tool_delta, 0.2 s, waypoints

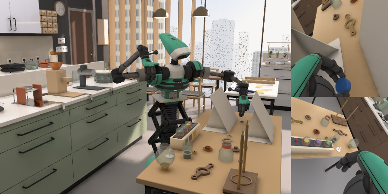R 35 293 1981, 0 100 1, 41 1 -91, 64, tips 15 7 124, 24 86 126, 7 86 125, -10 41 66, -22 39 59. L 724 583 2063, 0 100 0, 21 0 98, 25, tips 16 -25 124, 24 -66 125, 5 -65 125, -10 -41 57, -22 -41 51. Base. Camera 1470, 0 21 98, 100 0 0

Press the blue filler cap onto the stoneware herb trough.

R500501500500500500499t500500500i500501500m500500500r500500500l500501500 L508452472500500491485t503460482i497522492m500520491r500498499l500500500 B500500500
